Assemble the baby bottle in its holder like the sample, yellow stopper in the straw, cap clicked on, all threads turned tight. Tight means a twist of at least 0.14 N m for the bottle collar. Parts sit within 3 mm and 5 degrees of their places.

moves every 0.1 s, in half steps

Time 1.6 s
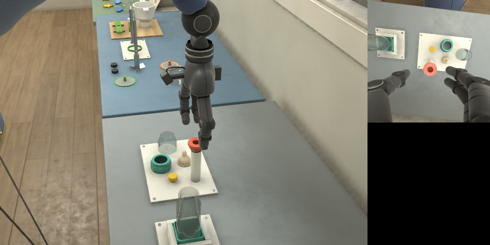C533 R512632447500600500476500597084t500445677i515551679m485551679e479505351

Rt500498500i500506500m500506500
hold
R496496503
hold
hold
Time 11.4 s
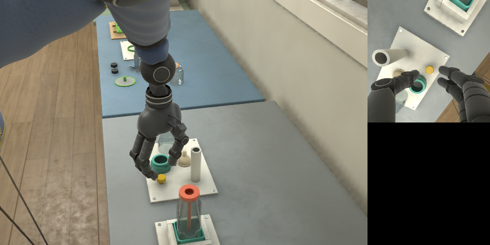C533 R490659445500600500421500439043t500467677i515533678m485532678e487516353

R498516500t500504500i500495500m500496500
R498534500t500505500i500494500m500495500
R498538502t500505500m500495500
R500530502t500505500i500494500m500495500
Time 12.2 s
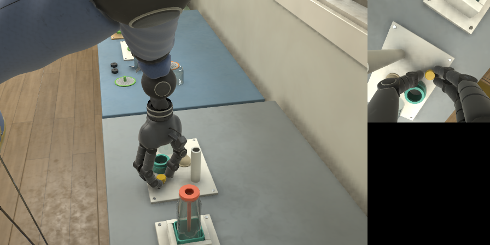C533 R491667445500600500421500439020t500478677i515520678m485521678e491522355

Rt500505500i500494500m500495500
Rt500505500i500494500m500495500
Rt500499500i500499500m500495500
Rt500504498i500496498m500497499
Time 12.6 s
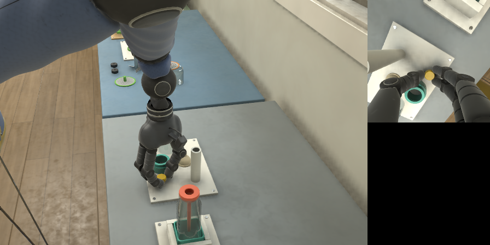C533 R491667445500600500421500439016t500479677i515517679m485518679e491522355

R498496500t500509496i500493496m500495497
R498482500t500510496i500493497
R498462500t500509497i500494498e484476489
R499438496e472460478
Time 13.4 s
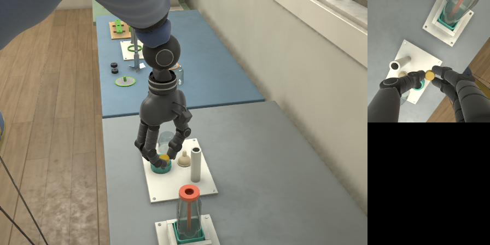C533 R494644436500600500421501439013t500481676i515516678m485518678e479509342

R525438423t500511496e459516402
R528446416i500491497m500492497e461526401
R530450414e455514414
R530448416e449500428
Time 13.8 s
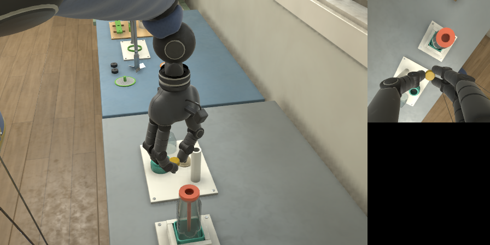C533 R500633418500600501421500439013t500481676i515516678m485517678e468511322

R528448418e448500434
R527450420e449502440
R526458427e457504451
R517482448e476508468
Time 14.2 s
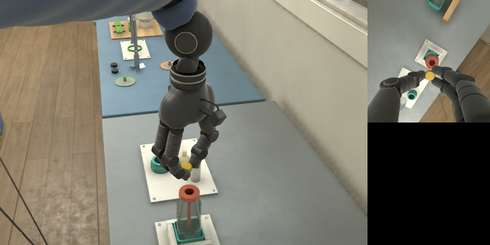C533 R506624401500600501421501439013t500481676i515516678m485517678e457511308

R511506470
R504512489
Rt500507498i500493498m500495499
hold
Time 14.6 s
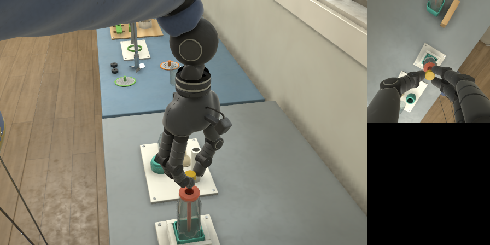C533 R507626399500600500421500439013t500481676i515516678m485518678e456512306

Rm500495498
Rt500508497
hold
R498506500
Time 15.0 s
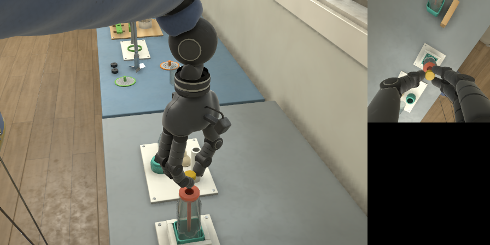C533 R507626399500600500421500439013t500481676i515516678m485518678e456512306

R496522501
R496530501
R498528500
R498520500
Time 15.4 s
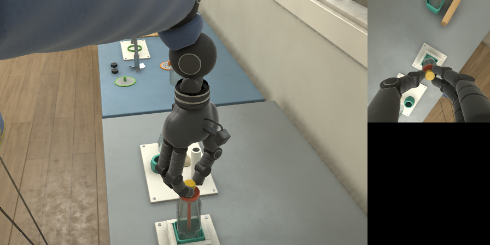C533 R507632398500600500421500439013t500481676i515516678m485518678e458515306

hold
Rm500494498
Rt500509496i500492497m500493498
Rt500511496i500491497m500492498
Rt500505498i500495498m500496499
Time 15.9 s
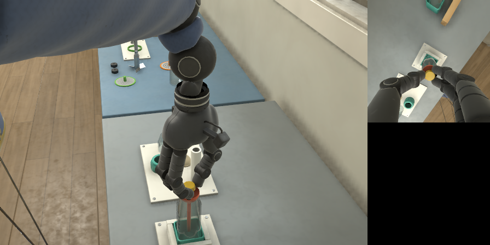C533 R507633398500600500421500439013t500481676i515516678m485518678e459516306

R498496502t500500501i500500501m500500499
Rt500498500i500502500m500502500
Rt500497500i500503500m500503500
R496490503t500496499i500504499m500504500
R496476503t500497500e492490499
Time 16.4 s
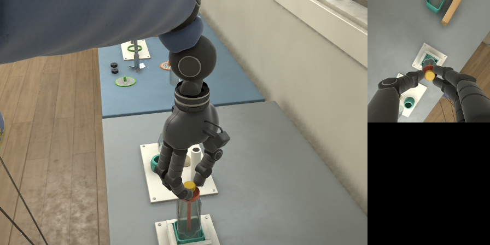C533 R507632398500600500421500439020t500478676i515520678m485521678e459516306

R498474502i500502500m500501500
R498484502i500503500
Ri500502500
R498498502
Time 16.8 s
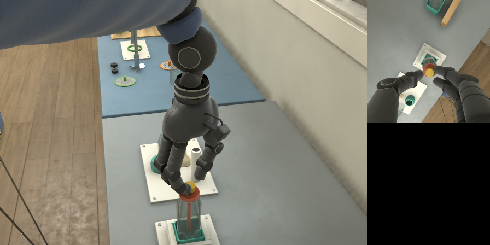C533 R507629399500600500421500439023t500476676i515522678m485522678e457514306

Rm500501500
hold
hold
R496496503
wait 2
Rt500504500i500496500m500497500
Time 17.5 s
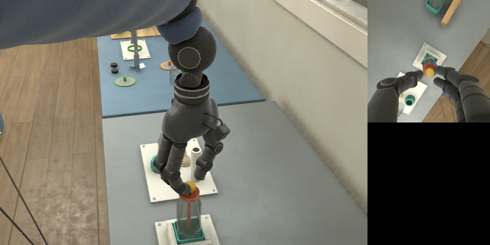C533 R507629399500600500421500439024t500476676i515523678m485523678e457514306

Rt500505500i500495500m500491500
Rt500505500i500495500m500496500
Rt500505500i500495500m500496500
Rt500501500i500499500m500500501
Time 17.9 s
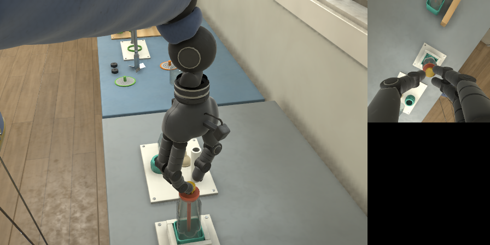C533 R507629399500600500421500439013t500482676i515517678m485517678e457514306

Rt500502499i500498499m500497499
Rt500502500i500497500m500497500
Rt500502499i500498499m500498499
Rt500504499i500497499m500497499
Rt500500501i500499500m500499500
Rt500501500
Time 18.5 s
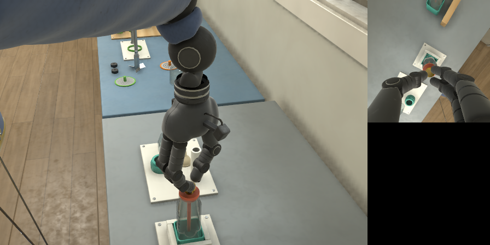C533 R507629399500600500421500439005t500486675i515514677m485514677e457514306

Rt500502499i500498500m500498500
Rt500499501i500500501m500500501
R496504503t500499501
R496510503
